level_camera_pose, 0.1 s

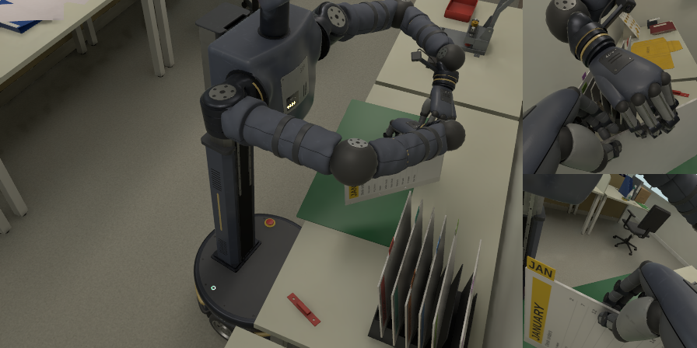R 344 950 979, -24 96 16, -29 -22 93, 0, tips 16 41 124, 21 54 126, 5 53 124, -13 51 122, -28 52 110. L 428 922 1006, -38 90 -22, -5 22 97, 7, tips 14 -38 123, 20 -62 126, 4 -59 125, -12 -56 121, -27 -57 109. Base. Camera 1990, 0 73 68, 100 0 0
R586737495476596516471478593000t500500500i500500500m500500500r500500500l500500500 L607730502462590478495522597007t500500500i500500500m500500500r500500500l500500500 B500500500

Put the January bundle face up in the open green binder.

R585736495475596515469478592000t505535480i498478490m500492496r501494497l501498499 L610725504462590478493521598022t500508500i500494499m500492500r500490500l500492500
